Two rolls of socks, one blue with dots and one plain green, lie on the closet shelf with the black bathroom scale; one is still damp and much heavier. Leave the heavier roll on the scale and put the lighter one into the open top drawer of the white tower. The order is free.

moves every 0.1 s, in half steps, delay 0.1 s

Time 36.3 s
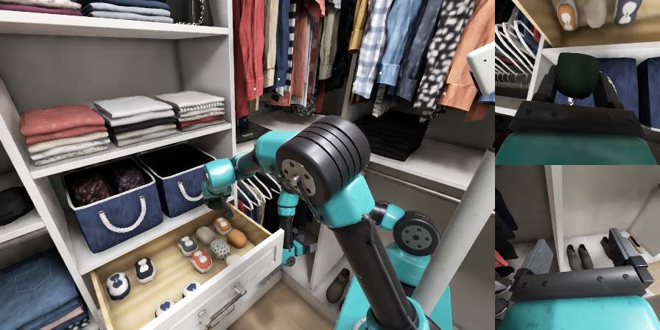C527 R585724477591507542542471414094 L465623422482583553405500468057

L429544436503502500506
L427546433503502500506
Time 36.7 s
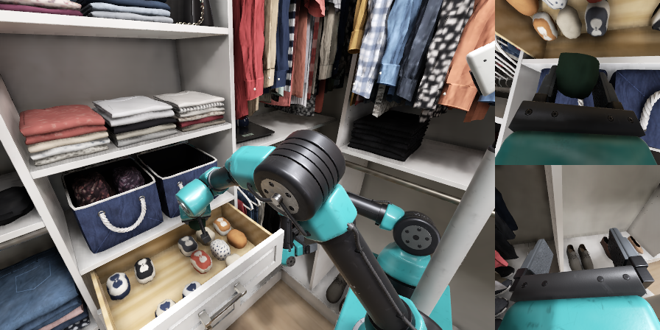C527 R585724477591507542542471414094 L450633408483581556405501470056

L428544435501504502506
L429546436501504502506
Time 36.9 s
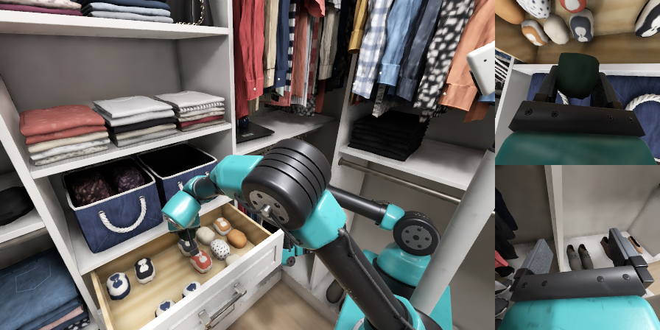C527 R585724477591507542542471414094 L442638401483581556404500471055

L428546435503502500500
L429546436503502500506
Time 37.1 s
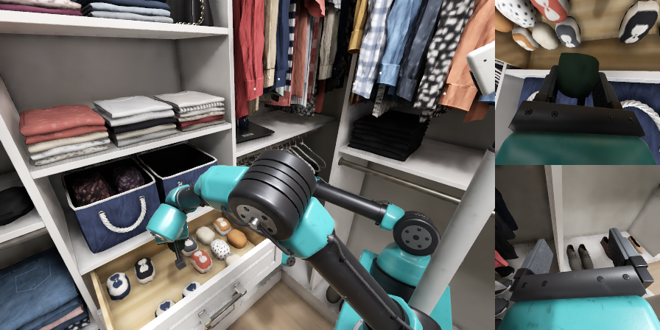C527 R585724477591507542542471414094 L434643394484580557404500472055

L434550438504504502500
L444554448503502503506
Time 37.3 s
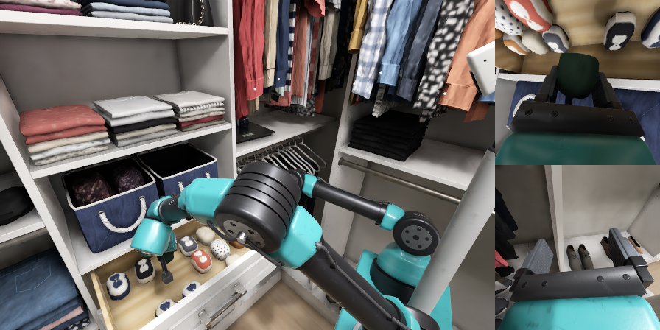C527 R585724477591507542542471414094 L426648386484579559404500473054

L452562457501500502500
L463572468503500500506
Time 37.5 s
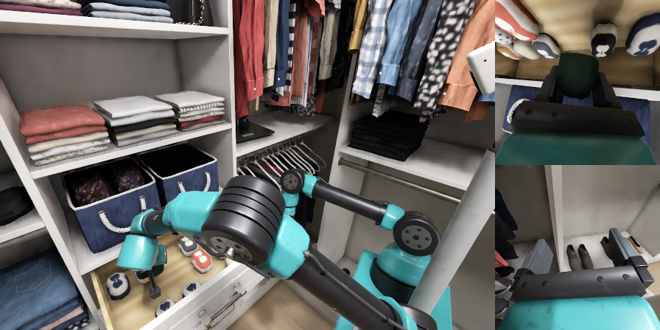C527 R585724477591507542542471414094 L421654381484579560403500474054

L471576474504500502500
L478568482504500502500
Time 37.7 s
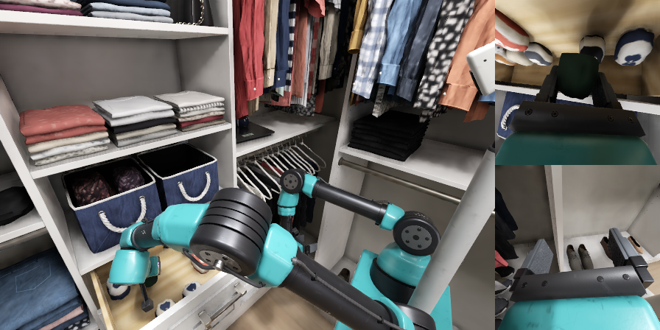C527 R585724477591507542542471414094 L417663378484578561403500474054

L484560487503500500506
L491546492
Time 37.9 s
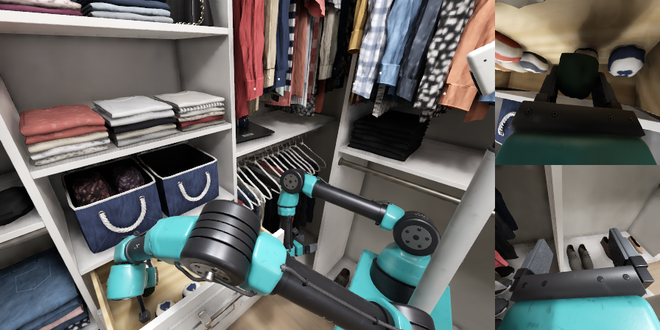C527 R585724477591507542542471414094 L415670376484577562403500474054

L496534495
L499528498
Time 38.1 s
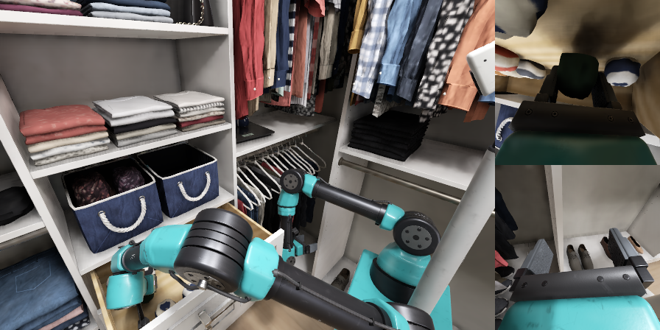C527 R585724477591507542542471414094 L414675375483577562403500474053

L500522500500500500540
L500510500501500502540
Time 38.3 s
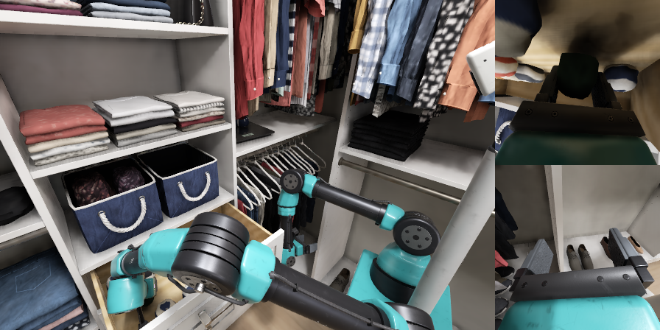C527 R585724477591507542542471414094 L414678375484577562403500474053

L500502500501500502537
hold
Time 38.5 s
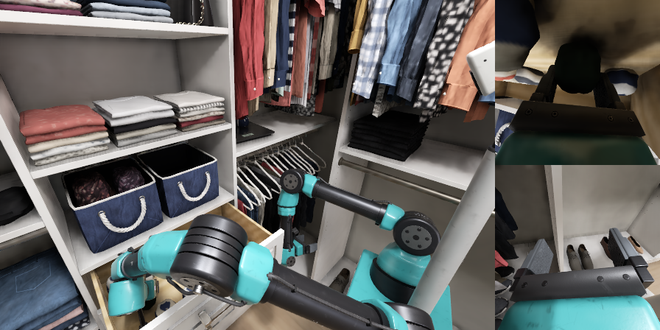C527 R585724477591507542542471414094 L414678375483576562403500474070

hold
hold
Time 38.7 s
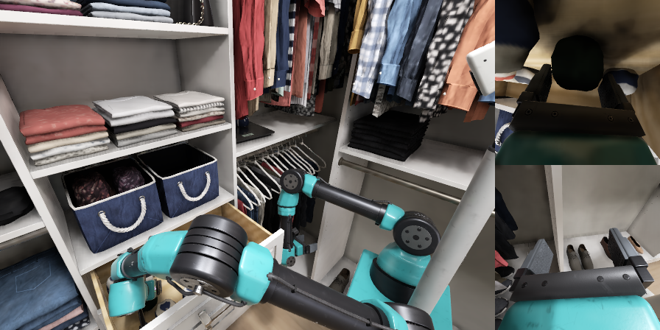C527 R585724477591507542542471414094 L414678375483576562403500474088

hold
hold
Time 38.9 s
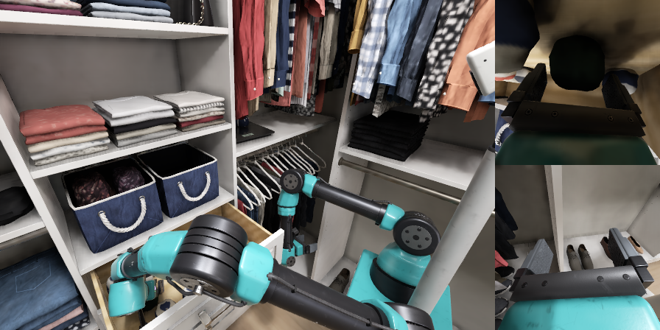C527 R585724477591507542542471414094 L414678375483576562403500474094

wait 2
L500484500
L500464500
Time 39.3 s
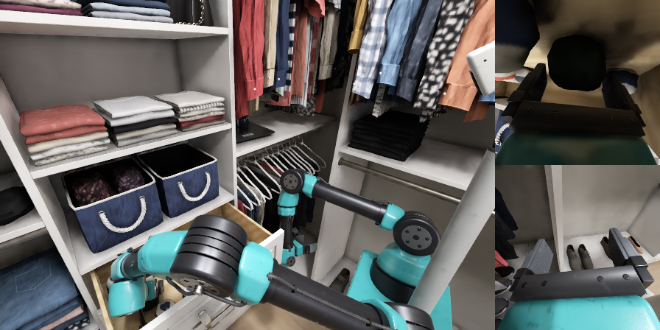C527 R585724477591507542542471414094 L414677375483576562403500474094

L502444499
L505432496
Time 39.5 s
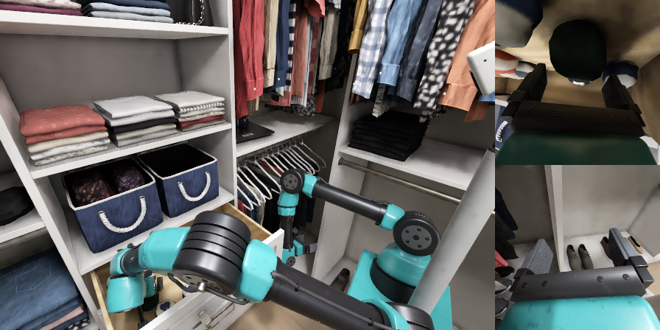C527 R585724477591507542542471414094 L414671375483576562403500474094

L510418490
L514414483
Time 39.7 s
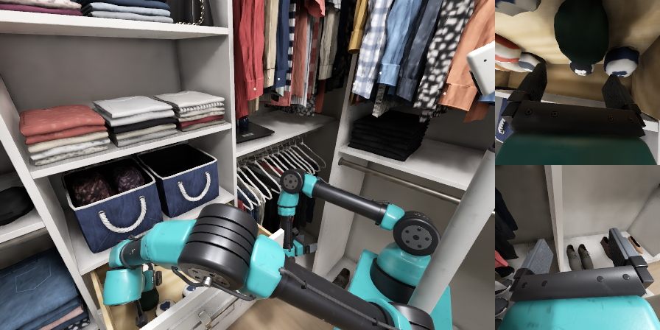C527 R585724477591507542542471414094 L414665374483576562403500474094

L519408479
L521410478
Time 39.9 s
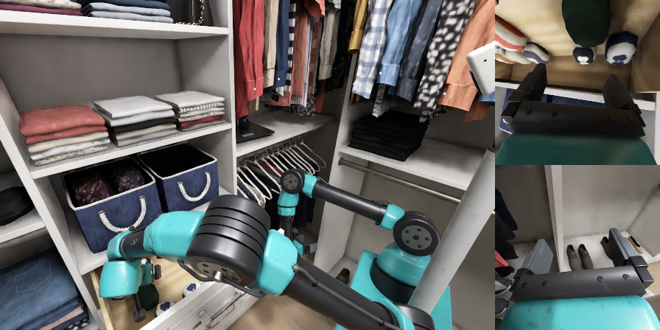C527 R585724477591507542542471414094 L417652371483576562403499474094

L521414478
L518424480
